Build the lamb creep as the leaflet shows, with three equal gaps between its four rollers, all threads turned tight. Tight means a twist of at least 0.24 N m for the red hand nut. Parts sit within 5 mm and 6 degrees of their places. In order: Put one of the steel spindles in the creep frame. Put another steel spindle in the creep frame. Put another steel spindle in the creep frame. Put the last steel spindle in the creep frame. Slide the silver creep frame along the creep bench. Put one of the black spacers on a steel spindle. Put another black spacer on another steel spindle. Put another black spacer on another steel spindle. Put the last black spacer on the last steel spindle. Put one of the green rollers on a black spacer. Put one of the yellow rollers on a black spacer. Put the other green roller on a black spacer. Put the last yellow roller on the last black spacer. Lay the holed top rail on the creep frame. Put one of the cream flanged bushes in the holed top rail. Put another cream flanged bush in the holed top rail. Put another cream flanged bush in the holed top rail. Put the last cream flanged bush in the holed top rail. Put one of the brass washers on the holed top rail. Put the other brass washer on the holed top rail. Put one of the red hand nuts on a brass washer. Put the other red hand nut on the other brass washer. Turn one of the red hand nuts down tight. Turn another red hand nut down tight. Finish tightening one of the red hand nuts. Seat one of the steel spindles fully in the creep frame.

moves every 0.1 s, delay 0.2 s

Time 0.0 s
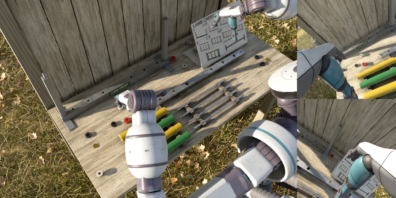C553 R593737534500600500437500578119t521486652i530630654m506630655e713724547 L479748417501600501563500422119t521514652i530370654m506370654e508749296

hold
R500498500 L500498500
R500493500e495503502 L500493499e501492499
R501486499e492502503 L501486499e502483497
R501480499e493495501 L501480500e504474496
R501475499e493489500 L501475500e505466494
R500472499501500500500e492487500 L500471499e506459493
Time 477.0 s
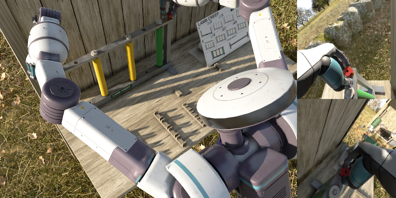C553 R522730566499600501575500566023t520531653i533577655m507572654e602666489 L377728462500600500550500587041t522473653i534412654m509412654e428674378

R500499501
hold
R499499501500501499500i497479492m500486493
R499499501500503499500
R500500501500506500500
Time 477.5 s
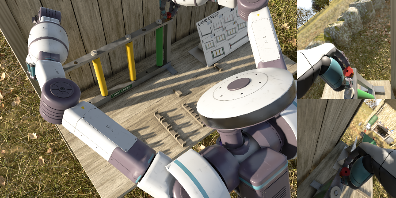C553 R522730566500600501576500565023t520531653i533577655m507572654e601666489 L377728462500600500550500587041t522473653i534412654m509412654e428674378

R500500501500510500500
R500499501500513500500
R500499501500515500500
R500499501500515500500
R500499501500515500500e483503498
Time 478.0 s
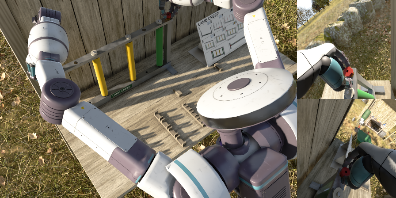C553 R522730566500600501586500550023t520531653i534577655m507572654e595668489 L377728462500600500550500587041t522473653i534412654m509412654e428674378

R500499501500515500500
R500499501500515500500
R500499501500514500500
R500499501500514500500
R500499501500515499500
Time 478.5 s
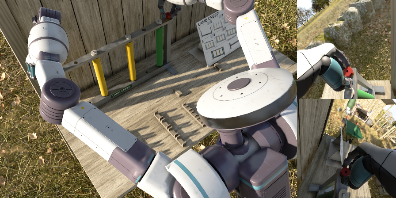C553 R522730565499600501597500524023t520531653i534577655m507572654e587670489 L377728462500600500550500587041t522473653i534412654m509412654e428674378

R500499501500515499500
R500499501500513500500
hold
R501499502500503500500
hold
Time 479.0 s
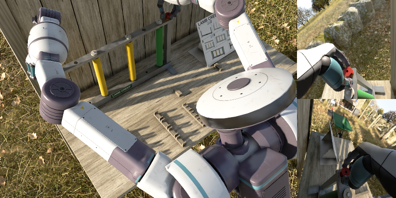C553 R522730565500600501600500505023t520531653i534577655m507572654e580674488 L377728462500600500550500587041t522473653i534412654m509412654e428674378

hold
L500500500t500499500i500502500m500502500
L500500500500501500500t500496500i500504500m500504500e501495498
L500500500500502500500m500504500e502491497
L499500499500503500500i500504500m500504500e501491496
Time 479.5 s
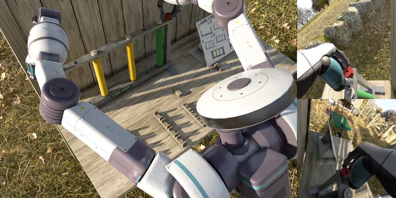C553 R522730565500600501600500504023t520531653i534577655m507572654e579674488 L377728462500600501551500586036t522471653i534414654m509415654e428674378

Rt508536488i496478492m501487494 L499500499500507500500t500497500i499500500m500504500
L499500499500513500500m500504500
L499499501500522500500t500497500m500504500
L500500501500531500500t499497500i500499500m500504500e486488468
L499500501501542500500m501500500
